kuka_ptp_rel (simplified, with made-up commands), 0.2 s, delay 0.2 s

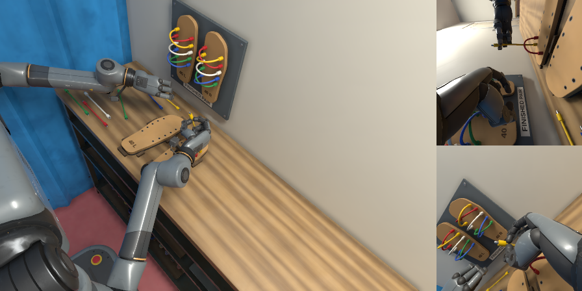R joints 8 10 -35 112 -11 -26 113, 586 49 164, 37 93 -3, 93 -37 -3, 0, tips 18 36 108, 24 51 109, 6 45 63, -14 43 56. L joints 11 71 -27 106 -37 11 47, 619 233 134, 86 -4 -50, -14 94 -31, 9, tips 17 -29 107, 25 -64 109, 6 -43 75, -13 -40 66. Torso joints 616. Base. Camera 166 -424 779, 51 42 -75, 75 -65 15

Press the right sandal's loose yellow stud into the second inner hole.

R: PTP_REL {A1 2.29, A2 2.82, A3 -3.24, A4 -0.12, A5 -3.56, A6 -2.26, A7 -5.32}
R: GRIP(0.1)
L: PTP_REL {A1 -0.11, A2 -0.02, A3 0.11, A4 0.02, A5 0.02, A6 0.04, A7 -0.05}
L: GRIP(8.3)
